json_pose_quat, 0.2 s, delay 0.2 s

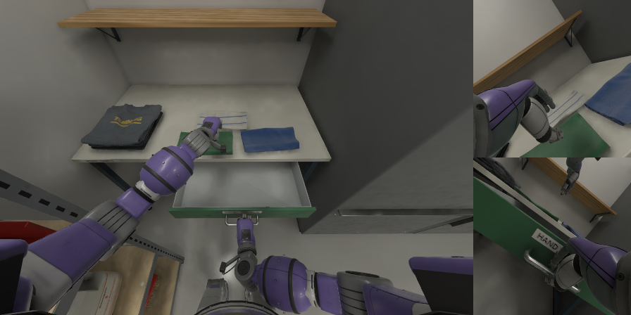R 278 -21 702, 44 0 -90, 90 0 44, 2, tips 15 40 123, 21 56 124, 4 57 124, -13 59 122. L 594 83 952, 47 -7 -88, -87 13 -48, 44, tips 15 -17 125, 21 -76 126, 4 -76 125, -13 -77 122. Base. Head 0 52. Camera 78 0 1428, 62 0 -78, 0 -100 0
{"right": {"position": [0.278, -0.021, 0.702], "rotation": [0.159, 0.689, 0.689, 0.159], "gripper": 0.002, "thumb": [0.015, 0.040, 0.123], "index": [0.021, 0.056, 0.124], "middle": [0.004, 0.057, 0.124], "ring": [-0.013, 0.059, 0.122]}, "left": {"position": [0.594, 0.083, 0.952], "rotation": [0.160, -0.630, 0.736, -0.188], "gripper": 0.044, "thumb": [0.015, -0.017, 0.125], "index": [0.021, -0.076, 0.126], "middle": [0.004, -0.076, 0.125], "ring": [-0.013, -0.077, 0.122]}, "base": [0.000, 0.000, 0.000], "head": [0.001, 0.900]}

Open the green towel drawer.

{"right": {"position": [0.262, -0.021, 0.703], "rotation": [0.158, 0.690, 0.688, 0.157], "gripper": 0.000, "thumb": [0.017, 0.065, 0.111], "index": [0.020, 0.042, 0.119], "middle": [0.004, 0.052, 0.121], "ring": [-0.012, 0.053, 0.120]}, "left": {"ring": [-0.013, -0.076, 0.122]}}
